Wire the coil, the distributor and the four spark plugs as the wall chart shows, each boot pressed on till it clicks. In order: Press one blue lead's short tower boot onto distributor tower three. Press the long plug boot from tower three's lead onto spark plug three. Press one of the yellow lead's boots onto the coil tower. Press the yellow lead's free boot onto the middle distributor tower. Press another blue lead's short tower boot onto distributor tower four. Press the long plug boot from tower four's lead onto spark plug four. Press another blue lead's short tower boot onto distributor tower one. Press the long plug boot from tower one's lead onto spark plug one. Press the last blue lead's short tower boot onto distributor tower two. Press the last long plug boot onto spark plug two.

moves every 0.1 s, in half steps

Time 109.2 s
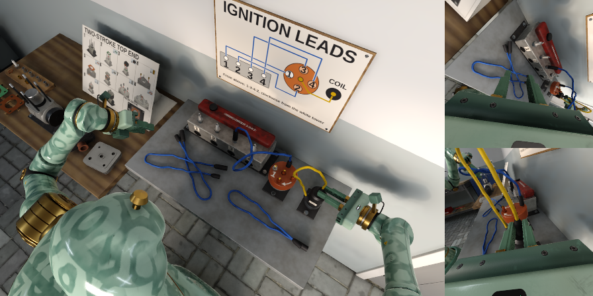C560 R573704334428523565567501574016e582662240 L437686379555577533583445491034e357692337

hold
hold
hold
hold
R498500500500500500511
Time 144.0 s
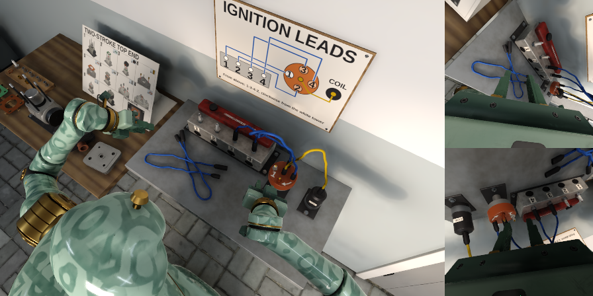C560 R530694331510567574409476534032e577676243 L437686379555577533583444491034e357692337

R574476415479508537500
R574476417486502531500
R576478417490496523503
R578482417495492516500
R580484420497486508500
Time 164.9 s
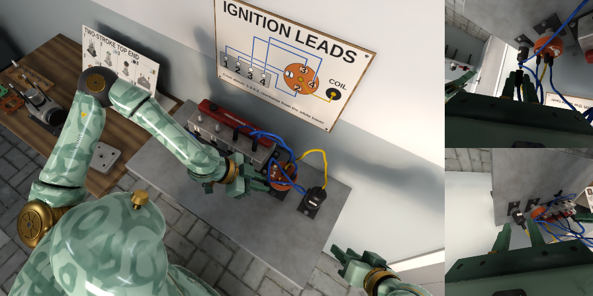C560 R573686285482576562406468513035e569643179 L530683331579562501498500600016e430616359

L526544616500494500500e497542520
L530548608500494500500
L540554579
L549552544
L533532516
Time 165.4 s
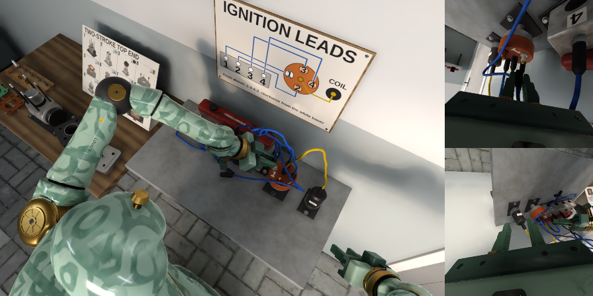C560 R573686285482577562406468513035e569643179 L540697356578562503495501600016e436627361

L510510503
L500498500500498498500
hold
hold
hold
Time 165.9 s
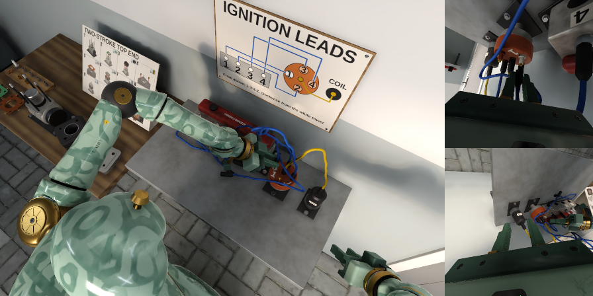C560 R573686285482576562406467513035e569643179 L542699356579561504494501600016e437630361

hold
hold
hold
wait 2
L500504500502500502500
L502510498504500502500
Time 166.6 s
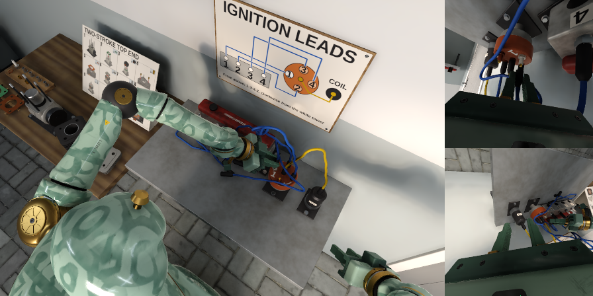C560 R573686285482576562406467513035e569643180 L542699356578562505494500600016e437630361

L502514498
L500518500
L498518500
L500518500
L500518500
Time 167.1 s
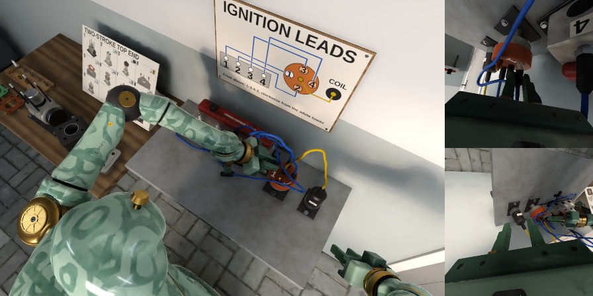C560 R573686285482576562406468513035e569643180 L542704356578562505494499600016e437634362

L500522498500500502500
L500526498
L500528498
hold
hold
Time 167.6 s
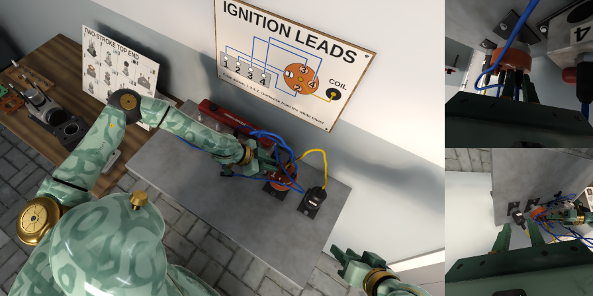C560 R573686285482576562406468513035e569643180 L542706356579561505494499600016e437638363

L500508498e504502498
L500498500
hold
L500496498
hold
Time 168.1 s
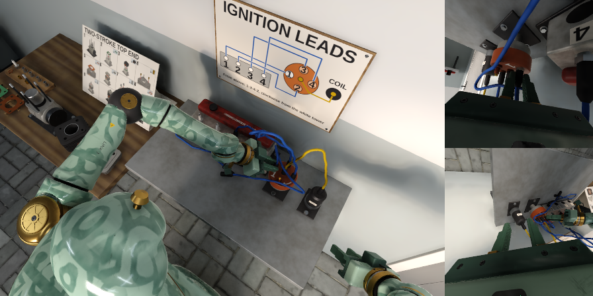C560 R573686285482576562406467513035e569643179 L542706356578563505494499600016e437637362

hold
hold
L500496498500500498511
hold
L496498500500500500500
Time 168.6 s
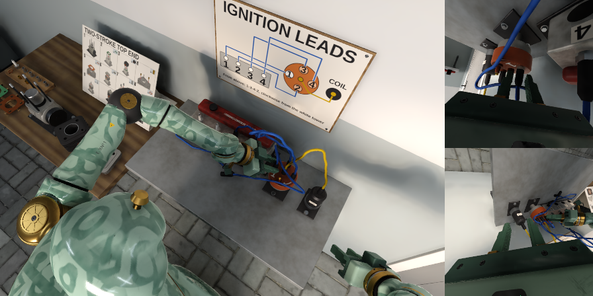C560 R573686285482576562406467513035e569643179 L542706356578562505494499600027e437637363

L480486499
L460470497
L442464496
L430468495
L426478495
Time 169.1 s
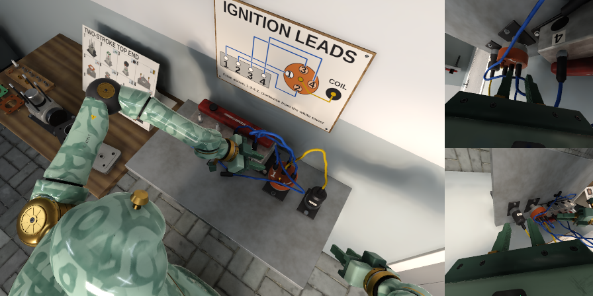C560 R573686285482576562406467513035e569643179 L528698355578562505494499600027e425632366

L424484495500500502504e427496513
L416492494509498519500e450464498
L414500494517496537500e486420477
L432508491523496548500e531406460
L453514491524496552503e566412449
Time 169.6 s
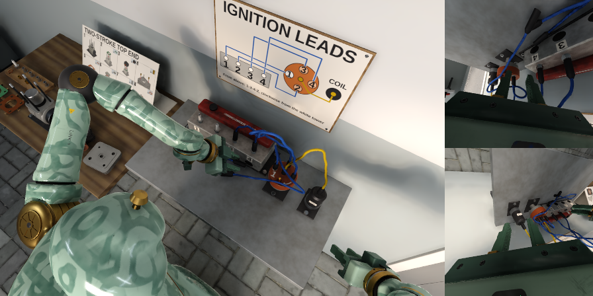C560 R573686285482576562406468513035e569643179 L508698353559579517494484598034e416619363

L464520493526494554500
L466524494526494554500
L468536496526494552500
L472550500524496550500
L481564507519496541500
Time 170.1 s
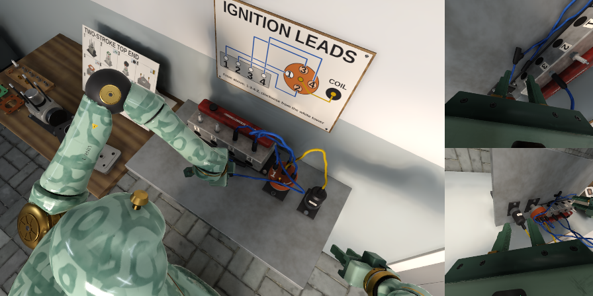C560 R573686285482576562406468513035e569643180 L500708353517591539503460592034e441607347

L489570513514496529500
L493548512509498517500
hold
L498500500
hold
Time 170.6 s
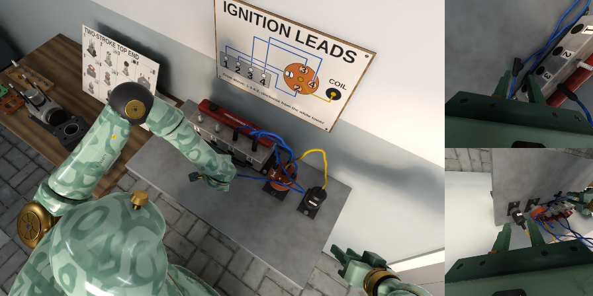C560 R573686285482576562406468513035e569643180 L499717355507590544506456590034e451613344

hold
hold
L501526508
L505554518500498500500
L505558520e510554523
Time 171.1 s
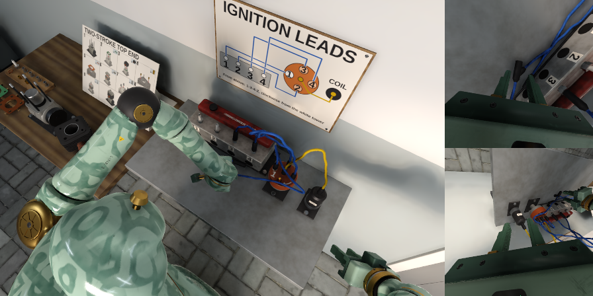C560 R573686285482576562406467513035e569643179 L500724357506590543505456590034e453618345

L503546516e502548526
L501534512e499538518
L501522508e499522510
L500512506e500510504
L498508502e502504500
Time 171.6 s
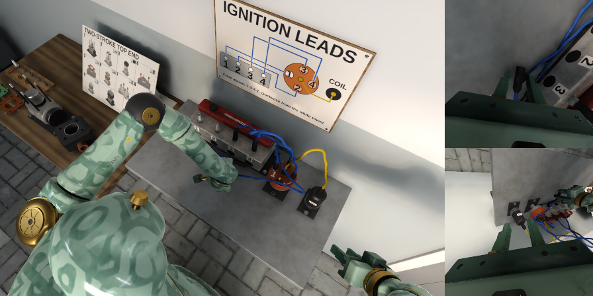C560 R573686285482576562406467513035e569642179 L501732360506590544505456590034e454627349

hold
hold
hold
L500498500500498500466
hold
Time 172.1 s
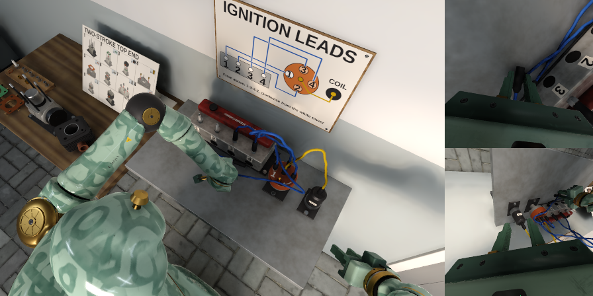C560 R573686285482576562406467513035e569643179 L501732360506590544504456590018e454627349

hold
hold
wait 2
L496462502499498490500
L492422505496496478500
L480404521492494469500e395444543
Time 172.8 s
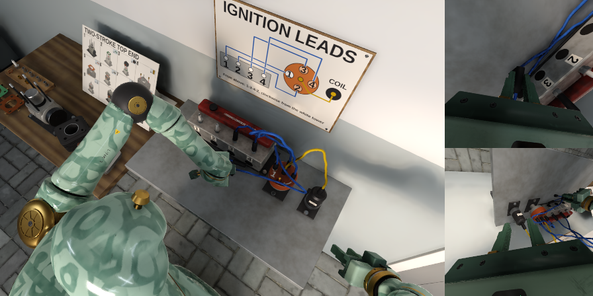C560 R573686285482576562406467513035e569643180 L500721361515590542498458591017e448620351

L471408540493492463500e364462554
L462418557491492459500e346480551
L455426567491490455500e330512548
L450434575491490453500e321536537
L448444578491490453500e326556519
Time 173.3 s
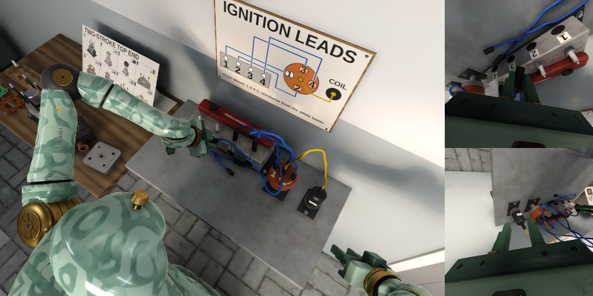C560 R573686285482576562406467513035e569643179 L488700378546581537476471593017e406619364

L444452584491488453500e335572502
L441458588491488451500e351574485
L445468590490488449500e383564476
L451480593490488449500
L476498588493490459500
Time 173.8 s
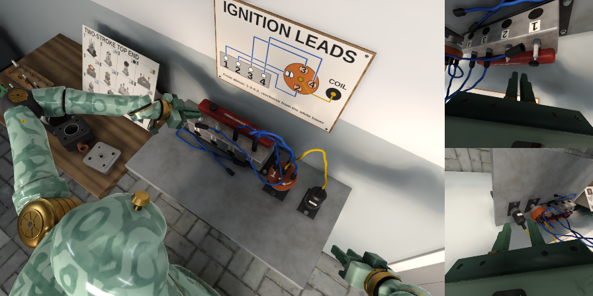C560 R573686285482576562406467513035e569643179 L475692402574557536459495591000e371636361

L501516570496492472500
L511516537
L507506511500498496500
hold
hold
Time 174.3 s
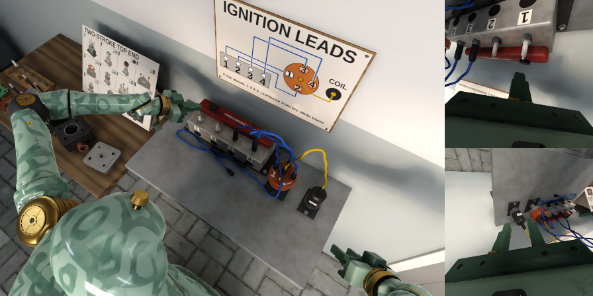C560 R573686285482576562406468513035e569643180 L476694409578550538457500590000e372642362

hold
L481472481478484498510
L465446461458468497500
L478454448450462496500
L506478446448462496504
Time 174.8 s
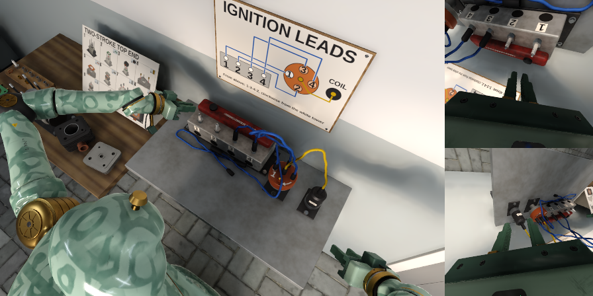C560 R573686285482576562406468513035e569643179 L472686401571560538438526574014e367638359

L530496450446462496500
L542506447446460496503
L546514445448462496500
L550518445448462496500
L552524446446462496500
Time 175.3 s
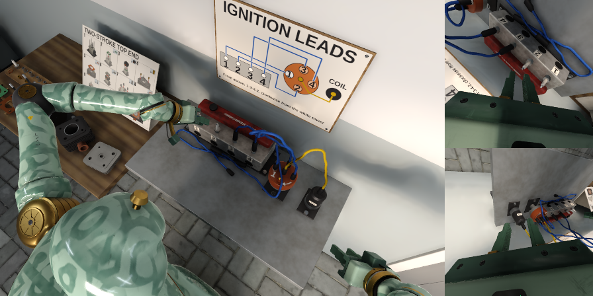C560 R573686285482576562406468513035e569643180 L484690386561575528420555525017e379635364

L552526444448462494503
L550528443448462494500
L550532445448462494500
L552538446448462494500
L552542446448462494500
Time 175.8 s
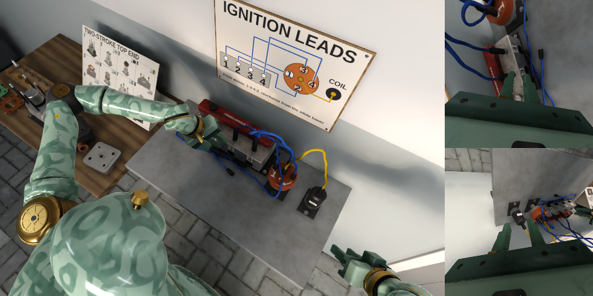C560 R573686285482577562406468513035e569643180 L498699371557582510425557467020e396639369

L552550448448462494500e556538508
L554558452448462494500
L549566463452466495500
L542568475460470495500
L523542488478482496500
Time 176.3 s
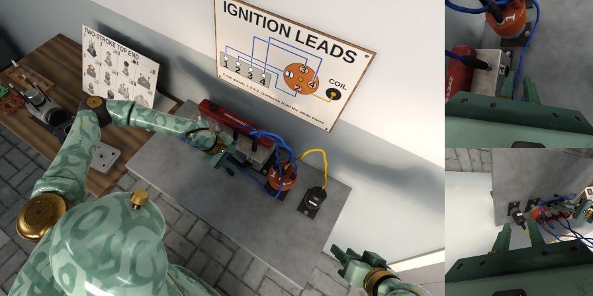C560 R573686285482577562406467513035e569643180 L512716361559580493444534424020e409653370

L506514496
hold
hold
hold
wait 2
L516522499
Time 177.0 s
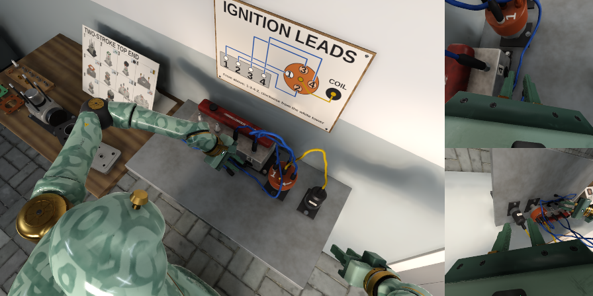C560 R573686285482576562406467513035e569642179 L512717361560580493445534424020e410655370

L530546498
L534552496
L528544498500500500500
L520536497
L514524497
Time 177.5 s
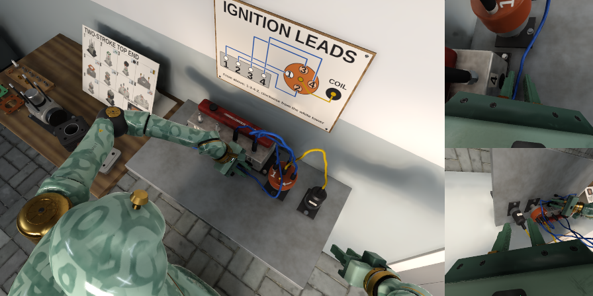C560 R573686285482576562406468513035e569643180 L520729361560580492445534424020e419663368

L508512499
L502502500500500500500
hold
L498498500
L498500500500500500480
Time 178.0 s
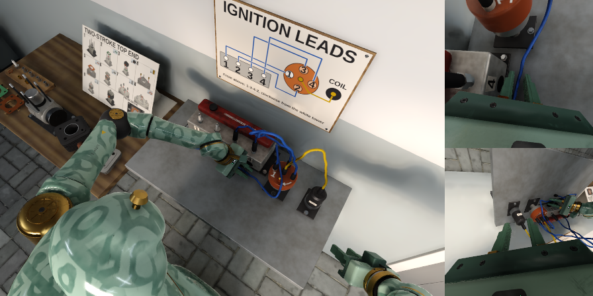C560 R573686285482576562406467513035e569642179 L521730361560580492445534424020e420664367

hold
hold
hold
hold
hold
L498470496
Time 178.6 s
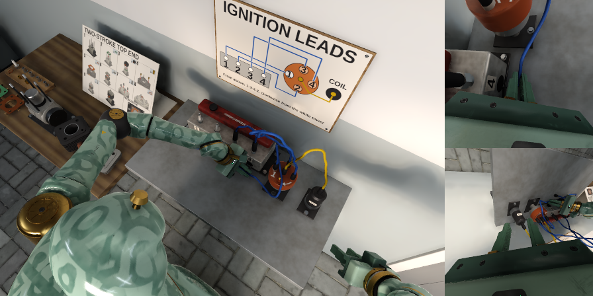C560 R573686285482576562406467513035e569642179 L521730360559580492445534424006e420664367

L495440492500502500500
L487426483
L482424473500504500500
L473438456500506500500
L464456439500510500500e473468506
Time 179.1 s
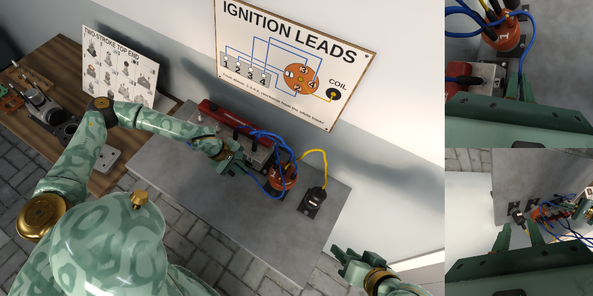C560 R573686285482576562406467513035e569642179 L515712352559580491442535426006e415654370

L461480427498512500500e478480504
L462498421498514500500
L464516421498514500500
L465534425500512500500
L474556444500510500500
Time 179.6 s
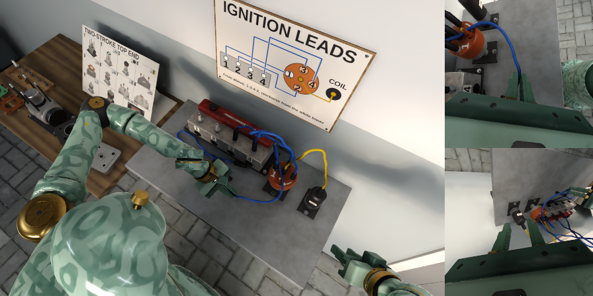C560 R573686285482576562406467513035e569643179 L506716333558580484434535433006e410654370

L483570463498508502500
L489570479
L495556490
L496532494
hold
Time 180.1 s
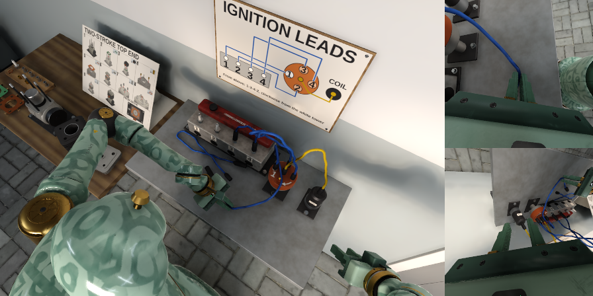C560 R573686285482576562406467513035e569643180 L504730329557580482432534434006e411665369

hold
L498500500
hold
hold
hold
L498500500500500500521
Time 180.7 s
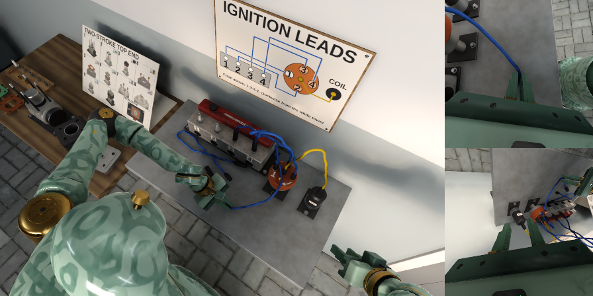C560 R573686285482576562406467513035e569643179 L504730329557580482432534434006e411665369

hold
hold
L500498498
L492484503500498500500
L469452516496490500500e460468505
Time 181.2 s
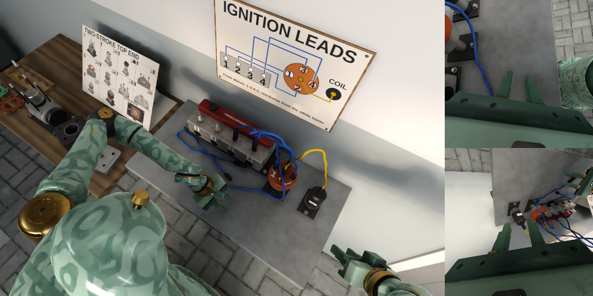C560 R573686285482576562406467513035e569643180 L503729329557580482433533434027e410664369

L446426526492482499503e427454505
L431416539490476499500e404452499
L422416551488472499500e389454488
L420422556486470501500e383458476
L417428562486468501503e382464463
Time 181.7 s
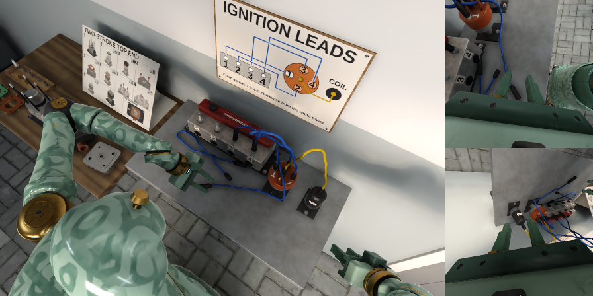C560 R573686285482576562406467513035e569643179 L485708341561578488451526417030e383652367

L415432566486468499500
L411440570484468501500
L407446571484466501500
L404454575484462501500
L402466575484462501500
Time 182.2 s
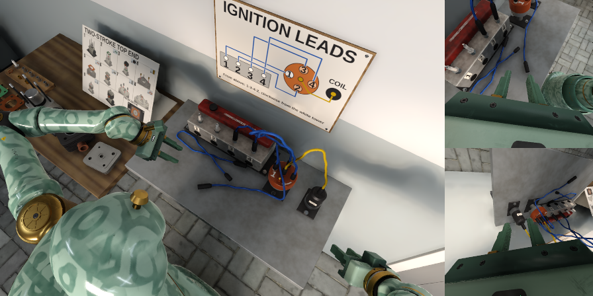C560 R573686285482576562406467513035e569643179 L460692360564577498481513403033e353648351

L400474577484462501500
L396476579482462501500
L413482566486468501500
L453492537492482499500
L487498511
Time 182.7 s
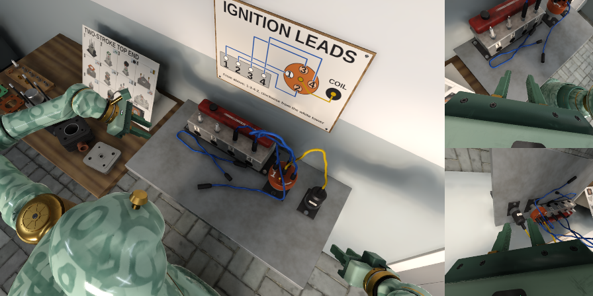C560 R573686285482576562406467513035e569643179 L437686377564576506509500400033e341650337

hold
hold
B500502500
B499510500
B499523499
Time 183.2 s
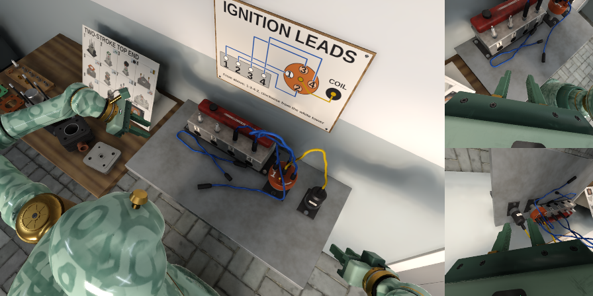C560 R572687286482576562406467513035e568643180 L436686377564577506510500400033e339650337

B499534499
L494502504500500500500 B498540499
B498543499
B499539499
B499533499
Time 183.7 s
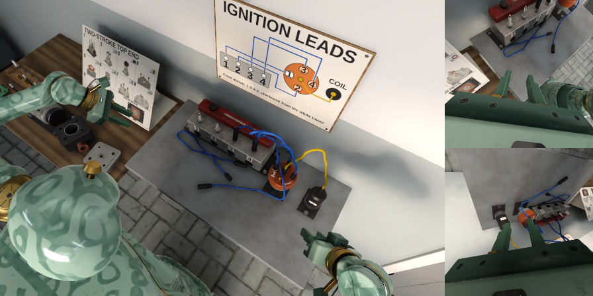C560 R553686297483576562406468514035e550643191 L418686389564577506509500400033e322650349

B499522499
hold
hold
hold
hold
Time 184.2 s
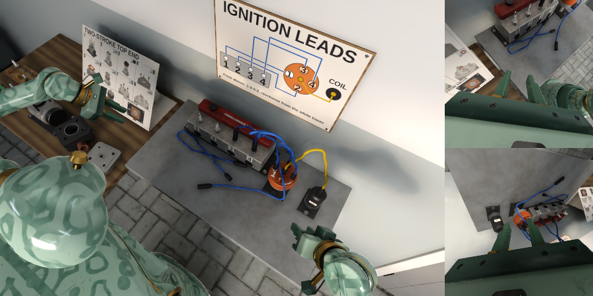C560 R549686299483576562407467514035e545643194 L414686392564577506509500400033e317650352

L496500502
hold
hold
hold
hold
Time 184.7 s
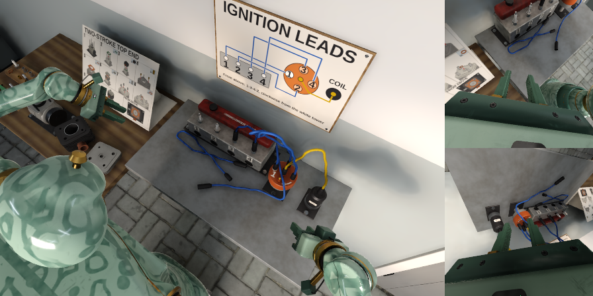C560 R549686299483576562406467514035e545643194 L414686392564577506509500400033e317650352

R468504526492516522500
R436510550483532545500
R425514561478536551500
R424512559476536548500
R424512557472538548500
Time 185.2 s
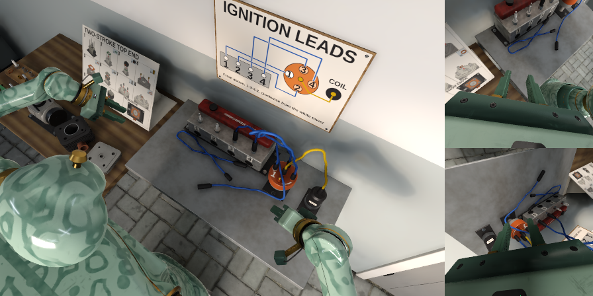C560 R534689311470577556430442542035e553655208 L414686392564577506509500400033e317650352

R426516557471538546500e526544590
R426522559467538544500e519538594
R428526557465538542500
R426532555463538539500
R426536557461538539500
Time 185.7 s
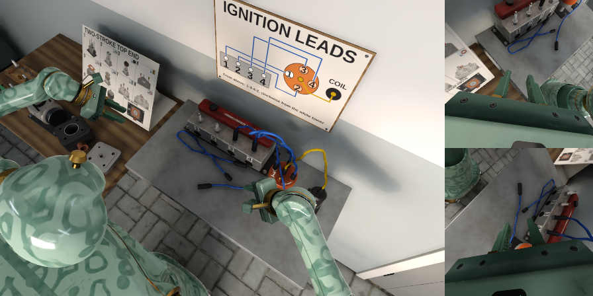C560 R513695327456578544477443579035e558666234 L414686392564577506509500400033e317650352

R426542557459540535500
R426548557456540531500
R428556553456540529500
R432564547456538527500
R441572538458534521500
